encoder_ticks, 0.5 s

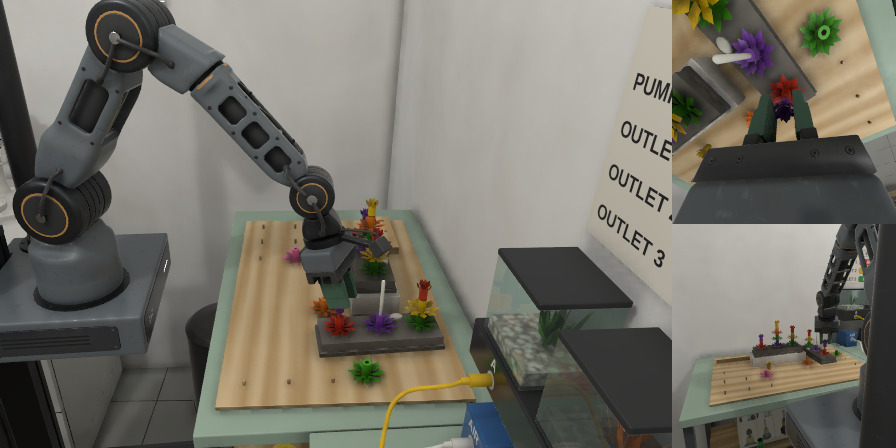R joints 14 24 114 -11 26 -156, 511 -125 105, 26 -15 -95, -49 -87 0, 23. Torso joints 521. Base. Camera 386 -848 613, 14 88 -45, 99 -14 3
2204,2316,3341,1927,2348,279,23,521,0,0,2048

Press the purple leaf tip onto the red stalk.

2203,2329,3341,1922,2336,285,0,521,0,0,2048
